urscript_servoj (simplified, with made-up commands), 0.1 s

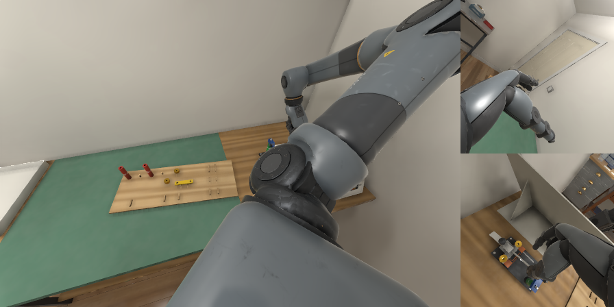R joints 49 137 -99 91 -62 76 -13, 159 -670 1040, 21 -25 -94, -83 46 -31, 23, tips 17 19 124, 26 73 125, 6 43 75, -13 40 67. L joints -46 80 68 137 -122 34 -40, 485 278 1347, 75 -67 -2, -66 -74 11, 96, tips 17 13 122, 29 -106 123, 6 -107 125, -18 -107 121. Torso joints 723. Base. Head -57 48. Camera 93 -65 1477, 37 -56 -74, -83 -55 0
right: servoj([0.8544, 2.3846, -1.7211, 1.5835, -1.0768, 1.3225, -0.2241])
right: rq_move(194)
right: set_thumb([0.017, 0.019, 0.124])
right: set_index([0.026, 0.073, 0.125])
right: set_middle([0.006, 0.043, 0.075])
right: set_ring([-0.013, 0.040, 0.067])
left: servoj([-0.7980, 1.3966, 1.1895, 2.3829, -2.1268, 0.5887, -0.6969])
left: rq_move(0)
left: set_thumb([0.017, 0.013, 0.122])
left: set_index([0.029, -0.106, 0.123])
left: set_middle([0.006, -0.107, 0.125])
left: set_ring([-0.018, -0.107, 0.121])
set_torso([0.723])
set_base([0.000, 0.000, 0.0000])
set_head([-0.9879, 0.8318])

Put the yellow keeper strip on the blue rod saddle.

right: servoj([0.8208, 2.4231, -1.6231, 1.7932, -1.1742, 1.2170, 0.0835])
right: rq_move(193)
right: set_thumb([0.017, 0.018, 0.124])
right: set_ring([-0.013, 0.040, 0.066])
left: servoj([-0.7994, 1.3955, 1.1898, 2.3824, -2.1249, 0.5867, -0.6995])
set_base([0.000, 0.000, 0.0003])
set_head([-0.9859, 0.8314])
